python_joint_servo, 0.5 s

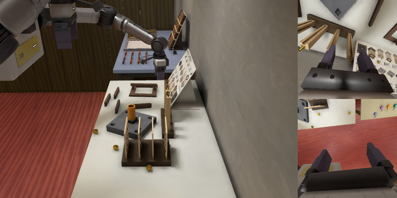R joints 110 57 -74 134 121 -105 77, 320 -227 642, 0 0 -100, 9 -100 0, 94. L joints 80 48 -106 69 93 -65 31, 596 410 269, 0 -1 -100, -17 99 -1, 59. Torso joints 525. Base. Camera 576 -1031 854, -3 89 -45, 100 2 -2
right.servo_j([1.914, 0.993, -1.296, 2.339, 2.113, -1.827, 1.350])
right.gripper.move(0.094)
left.servo_j([1.397, 0.832, -1.858, 1.202, 1.616, -1.139, 0.549])
left.gripper.move(0.059)
torso.move(0.525)
base.move(0.000, 0.000, 0.000)

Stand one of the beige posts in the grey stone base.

left.servo_j([1.350, 0.716, -1.824, 0.891, 1.701, -1.154, 0.184])
